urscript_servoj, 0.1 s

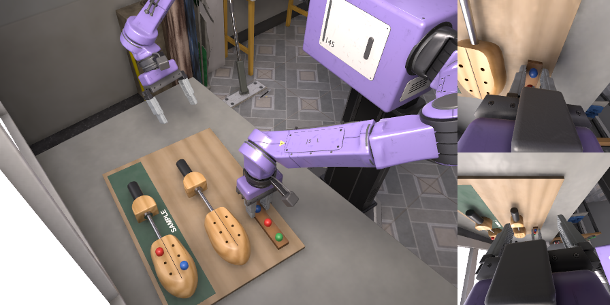R joints 112 44 55 84 -15 -76 118, 544 -166 139, -13 54 -83, -97 -23 1, 94. L joints 111 32 49 101 -57 -69 -13, 495 151 37, 0 0 -100, -100 0 0, 32. Torso joints 722. Base. Camera 787 528 792, -32 -57 -76, -86 52 -2
servoj([1.9497, 0.7637, 0.9528, 1.4739, -0.2624, -1.3333, 2.0622]) # right
rq_move(1) # right
servoj([1.9379, 0.5667, 0.8581, 1.7594, -0.9894, -1.2120, -0.2236]) # left
rq_move(168) # left
set_torso([0.722])
set_base([0.000, 0.000, 0.0000])

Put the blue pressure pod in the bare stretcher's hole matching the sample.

rq_move(255) # left
set_base([0.000, 0.000, -0.0003])
